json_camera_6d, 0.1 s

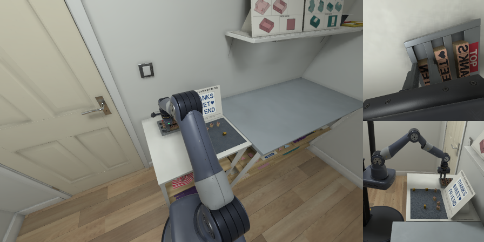R -102 52 886, -1 71 71, -39 -66 65, 21. Base. Camera 702, 0 -71 -70
{"arm": {"position": [-0.102, 0.052, 0.886], "rotation": [-0.922, 0.269, -0.279, -0.387, -0.656, 0.648], "gripper": 0.021}, "base": [0.000, 0.000, 0.000]}

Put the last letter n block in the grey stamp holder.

{"arm": {"position": [-0.100, 0.054, 0.887], "rotation": [-0.922, 0.270, -0.278, -0.387, -0.655, 0.649], "gripper": 0.036}, "base": [0.000, 0.000, 0.000]}
